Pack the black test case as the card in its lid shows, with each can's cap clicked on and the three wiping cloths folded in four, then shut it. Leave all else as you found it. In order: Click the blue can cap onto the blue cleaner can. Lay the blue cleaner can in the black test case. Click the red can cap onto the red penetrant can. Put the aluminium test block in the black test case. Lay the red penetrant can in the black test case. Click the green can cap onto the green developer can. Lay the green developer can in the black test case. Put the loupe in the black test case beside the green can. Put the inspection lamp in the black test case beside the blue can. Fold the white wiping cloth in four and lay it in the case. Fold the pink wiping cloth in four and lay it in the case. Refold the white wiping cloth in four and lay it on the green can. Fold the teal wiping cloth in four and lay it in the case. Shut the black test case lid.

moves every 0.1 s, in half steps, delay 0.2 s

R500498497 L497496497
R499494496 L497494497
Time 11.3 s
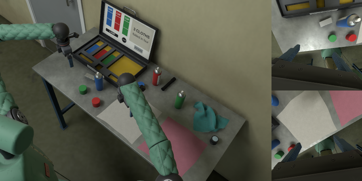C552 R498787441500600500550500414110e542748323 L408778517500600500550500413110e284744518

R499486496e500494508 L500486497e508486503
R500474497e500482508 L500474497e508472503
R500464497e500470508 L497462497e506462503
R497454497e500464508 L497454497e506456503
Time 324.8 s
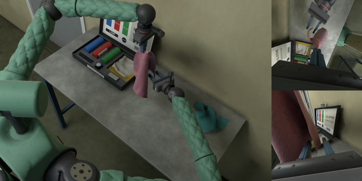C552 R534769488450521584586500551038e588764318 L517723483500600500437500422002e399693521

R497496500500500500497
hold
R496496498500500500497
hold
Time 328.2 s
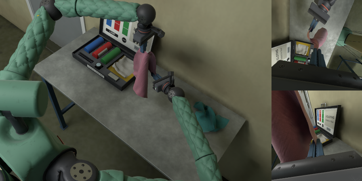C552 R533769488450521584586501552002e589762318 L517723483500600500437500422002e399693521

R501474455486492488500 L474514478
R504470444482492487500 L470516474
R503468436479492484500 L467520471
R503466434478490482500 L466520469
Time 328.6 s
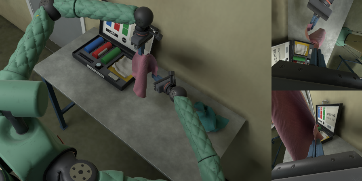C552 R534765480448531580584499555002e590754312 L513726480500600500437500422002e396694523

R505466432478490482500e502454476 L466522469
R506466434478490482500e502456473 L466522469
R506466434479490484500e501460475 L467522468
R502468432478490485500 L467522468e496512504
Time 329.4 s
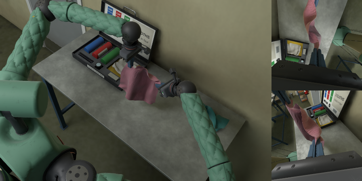C552 R537753451451566557575499566002e590735297 L501737467501600500437501422002e389698525

R486490442479492478500 L468526467497500497500
R482494443479494478500 L470526468
R479496443479494478500 L471522469497500497500
R476498443478494477500 L471522467
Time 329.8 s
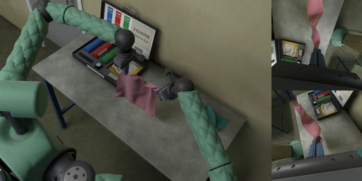C552 R535750438459580544571499570002e589730294 L495742460503600499437501422002e387701527

R473500443479494478500 L468524467497500497500
R473500443479494478500 L468526467e496516504
R473500443479494478500 L470524468496500498500e497516503
R473500443478494480500 L471522467e498516504
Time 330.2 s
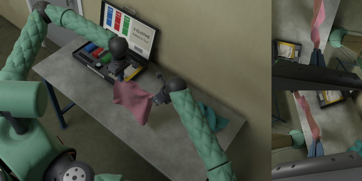C552 R531751426471591530569498573002e589726294 L489748453504600497437501422002e384704528

R476498443478494480500 L471524467497500497500
R478498447481494480500e501478516 L474522470
R480498456484494483500 L475518474499500499500
R484498466488496487500 L481512480
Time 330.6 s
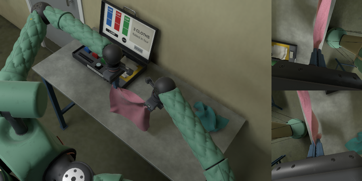C552 R526751414485598514565499576002e589721296 L484753446506600496437500422002e383706528

R488498476490498490500 L486508488499500499500
R492496488 L492504494
R494496497 L494500497
hold
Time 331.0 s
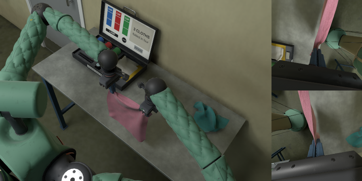C552 R524751407494600506563499577002e589719298 L481756443507600495437500422002e383707529

hold
hold
hold
hold
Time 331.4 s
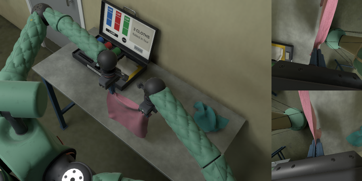C552 R523751407493600506563500577002e589719297 L481756442507600495437500422002e383707529

hold
hold
hold
hold
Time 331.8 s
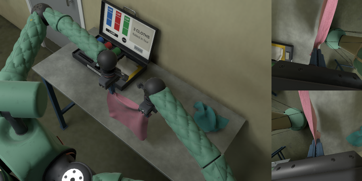C552 R523751407493600506563500577002e589719297 L481756443507600495437500422002e383707529

hold
hold
hold
hold
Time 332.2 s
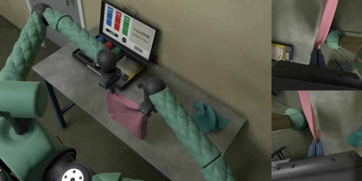C552 R523751407493600506563500577002e589719297 L481756443507600495437500422002e383707529

hold
hold
hold
hold
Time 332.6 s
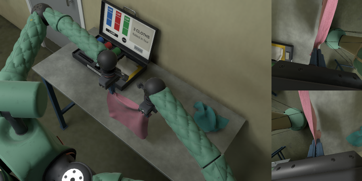C552 R523751407493600506563500577002e589719297 L481756443507600495437500422002e383707529

hold
hold
hold
hold
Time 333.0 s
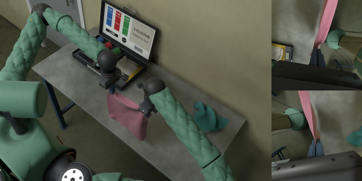C552 R523751407493600506563500577002e589719297 L481756443507600495437500422002e383707529

hold
hold
hold
hold
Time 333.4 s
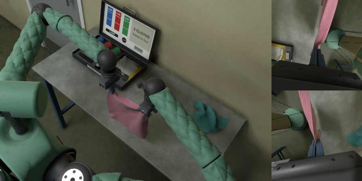C552 R523751407493600506563500577002e589719297 L481756443507600495437500422002e383707529

hold
hold
hold
hold
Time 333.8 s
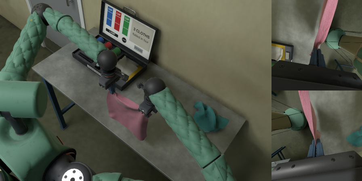C552 R523751407493600506563500577002e589719297 L481756443507600495437500422002e383707529

hold
hold
hold
hold
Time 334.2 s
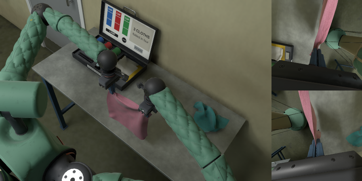C552 R523751407493600506563500577002e589719297 L481756443507600495437500422002e383707529

hold
R497498500497500497500
R499500499495500494500 L496500501
R499502499492498491500 L494504503501500501500
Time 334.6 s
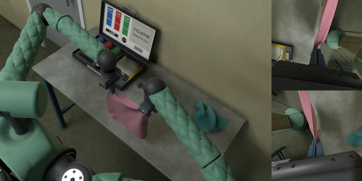C552 R523751407494600506563500577002e589719298 L481756443507600495437500422002e383707529

R499502499490498487500 L493506501
R500504497488500484500 L494508500501500501500
R499504496486500483500 L493508501501500501500
R500504497486500483500 L494506503
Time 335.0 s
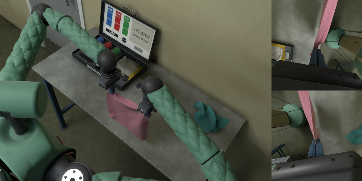C552 R524752407501600500563500578002e590717304 L480758443506600495437500422002e383708529

R500502497488500484500 L494504503501502501500
R500502497489500488500 L493504501
R499500496493500493500 L494502500501500501500
hold
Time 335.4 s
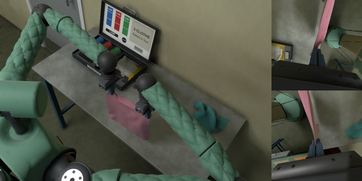C552 R525754407512599490563500578002e590715311 L480760443505600496436500423002e383708529

L497498500
hold
hold
hold
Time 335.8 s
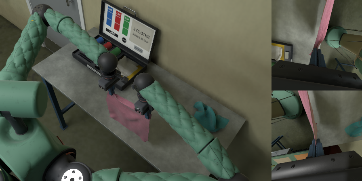C552 R525754406514598488563500578002e590714312 L479760443504600496437500423002e384708529

hold
hold
R501506504 L498506504
R505514511499500501500 L503514509499500501500
